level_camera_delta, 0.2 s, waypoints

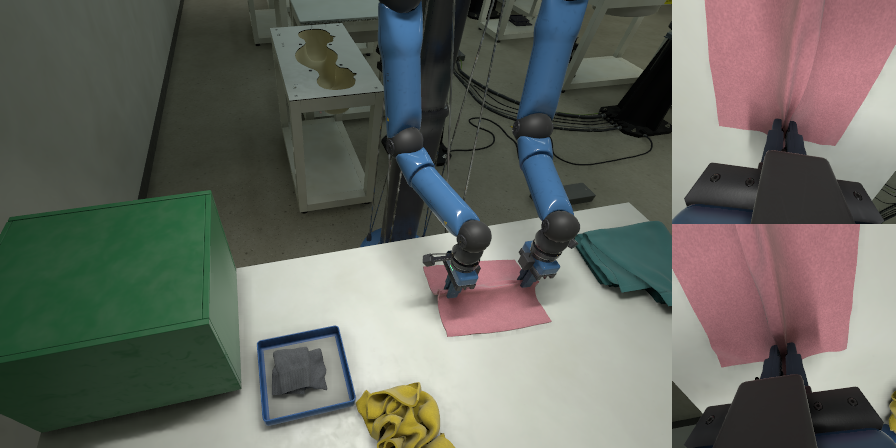R 323 859 555, 0 100 -1, 15 -1 -99, 11. L 540 861 591, 0 100 -1, -15 1 99, 8. Base. Camera 1731, 1 73 68, 100 -1 0

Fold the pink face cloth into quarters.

R501471496497499499494 L501473496498499500499 B500500500
